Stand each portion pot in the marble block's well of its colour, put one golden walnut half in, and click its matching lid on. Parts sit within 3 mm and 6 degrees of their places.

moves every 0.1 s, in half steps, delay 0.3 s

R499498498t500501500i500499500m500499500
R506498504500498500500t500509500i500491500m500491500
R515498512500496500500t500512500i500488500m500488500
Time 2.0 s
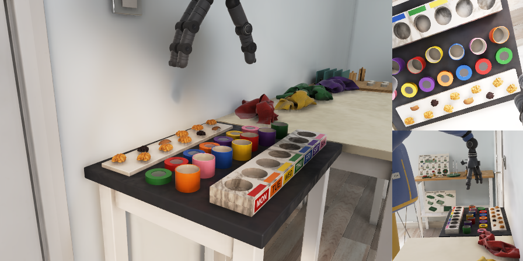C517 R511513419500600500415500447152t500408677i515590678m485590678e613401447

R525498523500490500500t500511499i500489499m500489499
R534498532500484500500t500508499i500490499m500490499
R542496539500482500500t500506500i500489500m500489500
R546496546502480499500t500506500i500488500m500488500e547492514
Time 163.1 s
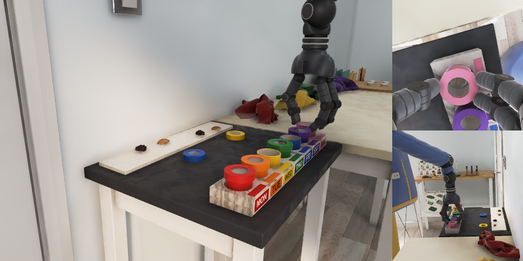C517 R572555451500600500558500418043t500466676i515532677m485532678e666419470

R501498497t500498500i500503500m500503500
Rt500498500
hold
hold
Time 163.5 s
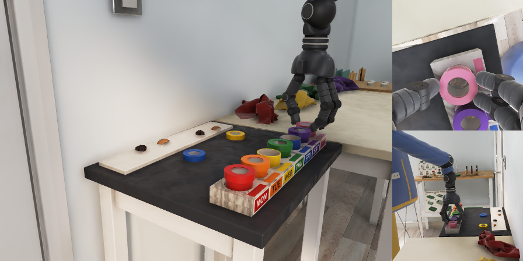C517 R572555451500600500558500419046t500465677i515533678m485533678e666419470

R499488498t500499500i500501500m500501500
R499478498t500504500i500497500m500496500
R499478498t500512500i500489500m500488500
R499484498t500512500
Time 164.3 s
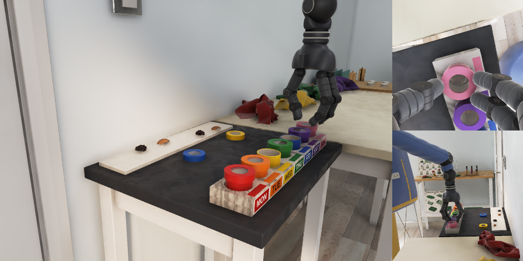C517 R572551451500600500558500419029t500474677i515526678m485525678e667417469

Rt500504500m500496500
Rt500502501i500497501m500496501
Ri500501500m500499500
Rt500504499i500498499m500497499
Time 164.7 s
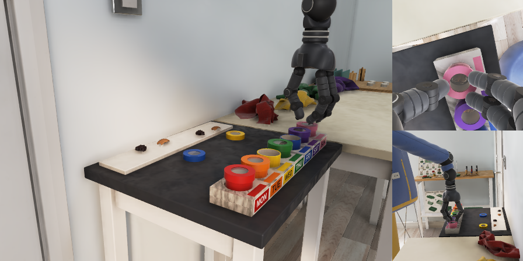C517 R572551451500600500558500419017t500480676i515521677m485520678e667417469

Rt500501500i500498500m500499500
Rt500502499i500498500m500498500
R500502496t500504498i500496499m500496499
R500506496t500499500i500499500m500501500
R498510496t500498501
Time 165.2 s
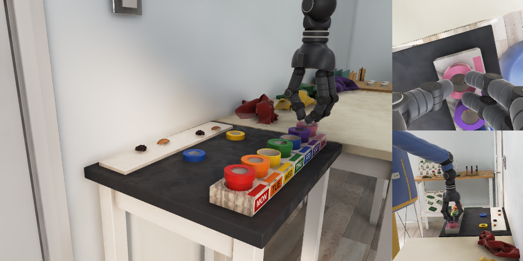C517 R572551451500600500558500418011t500483676i515518678m485516678e667417469

R496512497m500502501
R498514496t500498501m500502501e493508504
R499520498t500497501i500501501
R499520498t500497502
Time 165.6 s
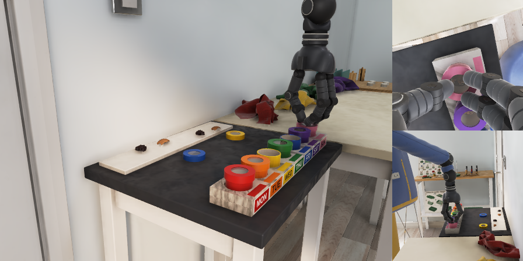C517 R572553451500600500558500418010t500484675i515517677m485515677e666418470

Ri500502501
Rt500501500i500500501m500499500
Rt500503499i500497500m500497500
R498516496
R498504496t500504499
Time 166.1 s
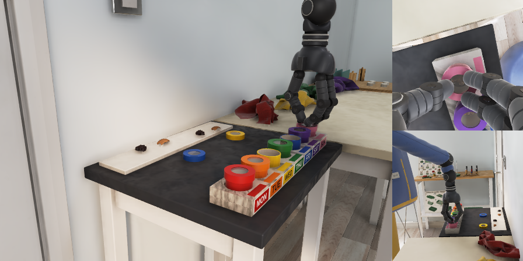C517 R572553451500600500558500419010t500484675i515517677m485516677e666417470

R498490496m500497499
R499478498t500495501i500504501m500504501
R496472497t500482502i500516501m500517501
R483476502500502500500t500474502i500523501m500523501
R464484509500504500500t500479501i500519500m500520500
